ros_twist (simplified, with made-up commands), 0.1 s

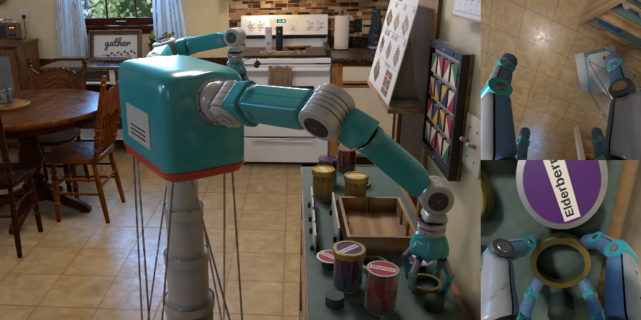R 266 -740 24, 1 1 -100, 17 -99 -1, 67, tips 0 -41 123, 40 0 123, 0 39 123, -40 0 123. L 390 341 256, 0 0 -100, 53 -85 0, 126, tips 0 73 123, 73 0 123, 0 -73 123, -73 0 123. Base. Camera -612 -1466 687, 46 83 -32, 87 -50 -2

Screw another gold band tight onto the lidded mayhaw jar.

right_twist: {linear: {x: -0.057, y: -0.019, z: 0.115}, angular: {x: 0.00, y: 0.00, z: 0.00}}
right_gripper: {position: 0.052}
right_thumb: {thumb_x: 0.000, thumb_y: 0.000, thumb_z: 0.000}
right_index: {index_x: 0.000, index_y: 0.000, index_z: 0.000}
right_middle: {middle_x: 0.000, middle_y: 0.000, middle_z: 0.000}
right_ring: {ring_x: 0.000, ring_y: 0.000, ring_z: 0.000}
left_twist: {linear: {x: 0.000, y: 0.000, z: 0.000}, angular: {x: 0.00, y: 0.00, z: 0.00}}
left_gripper: {position: 0.126}
left_thumb: {thumb_x: 0.000, thumb_y: 0.000, thumb_z: 0.000}
left_index: {index_x: 0.000, index_y: 0.000, index_z: 0.000}
left_middle: {middle_x: 0.000, middle_y: 0.000, middle_z: 0.000}
left_ring: {ring_x: 0.000, ring_y: 0.000, ring_z: 0.000}
cmd_vel: {linear: {x: 0.000, y: 0.000}, angular: {z: 0.00}}
